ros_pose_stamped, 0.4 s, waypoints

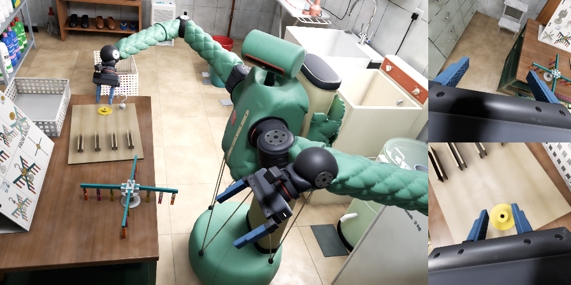R 687 -275 904, 14 61 -78, 97 -23 0, 44. L 361 642 1193, 78 7 -62, 11 -99 2, 110. Base. Camera 559 1081 1770, -23 -75 -62, -97 19 13
right_pose: {position: {x: 0.6866, y: -0.2749, z: 0.9039}, orientation: {x: -0.741, y: -0.585, z: -0.258, w: 0.205}}
right_gripper: {position: 0.0437}
left_pose: {position: {x: 0.3607, y: 0.6419, z: 1.1934}, orientation: {x: -0.898, y: -0.052, z: -0.437, w: 0.016}}
left_gripper: {position: 0.1100}
base: {forward: 0.0000, left: 0.0000, turn_left: 0.000}

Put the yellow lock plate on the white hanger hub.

right_pose: {position: {x: 0.6865, y: -0.2746, z: 0.8687}, orientation: {x: -0.741, y: -0.585, z: -0.259, w: 0.205}}
left_pose: {position: {x: 0.3609, y: 0.6419, z: 1.1933}, orientation: {x: -0.898, y: -0.052, z: -0.437, w: 0.016}}
